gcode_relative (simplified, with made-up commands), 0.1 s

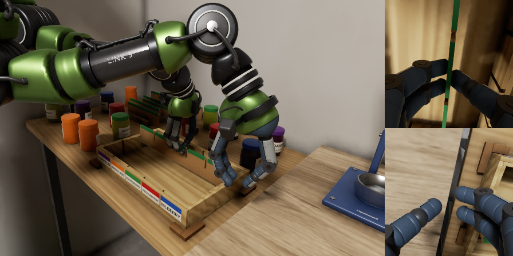R 311 -492 139, 0 0 -100, -29 96 0, 13, tips 0 -16 145, 12 15 147, -12 15 146. L 401 -257 78, -6 -1 -100, 100 0 -6, 0, tips 0 8 144, 12 -7 146, -12 -7 146. Base. Camera -22 -689 380, 67 63 -38, 70 -71 5

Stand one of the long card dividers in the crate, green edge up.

T1 G91 G1 X0.0 Y0.0 Z0.0 A0.0 B0.0 C0.0 S13.8
T2 G91 G1 X-0.1 Y0.1 Z-2.4
